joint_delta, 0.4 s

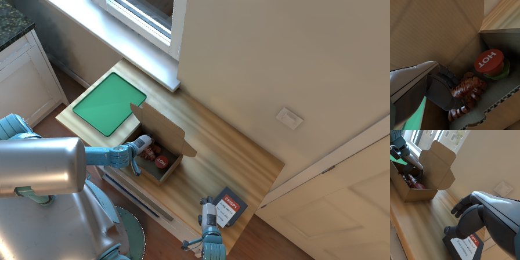R joints 42 79 -74 120 -114 11 -172, 389 -242 143, 15 30 -94, 76 58 30, 36, tips 15 21 124, 21 72 126, 4 72 125. L joints 4 13 -42 111 -30 -78 56, 399 121 39, 16 9 -98, -96 -21 -18, 41, tips 15 -19 124, 21 -75 125, 4 -75 125. Torso joints 455. Base. Camera 111 -280 1318, 36 23 -90, 75 -65 13

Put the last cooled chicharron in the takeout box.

R449464604535276634741500t500500499i500500500m500499500 L482537526558572540492507t500506501i500500500m500500500 B500500500
